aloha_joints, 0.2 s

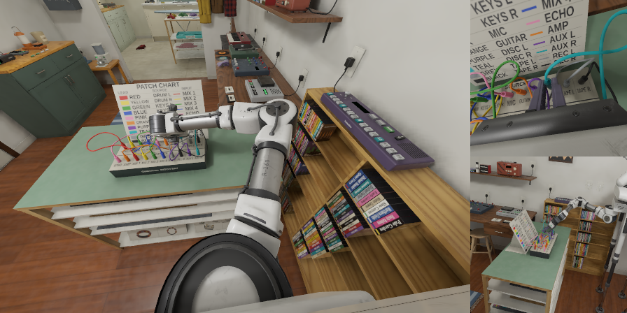R joints 32 102 -99 109 55 -71 87, 834 178 884, 68 0 -73, 1 -100 0, 13. Torso joints 569. Base. Camera 248 -10 1358, 66 -8 -75, -12 -99 0
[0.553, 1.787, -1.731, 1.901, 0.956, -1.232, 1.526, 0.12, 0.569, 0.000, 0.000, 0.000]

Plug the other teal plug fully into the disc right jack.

[0.553, 1.787, -1.731, 1.901, 0.956, -1.232, 1.526, 0.01, 0.569, 0.000, 0.000, 0.000]
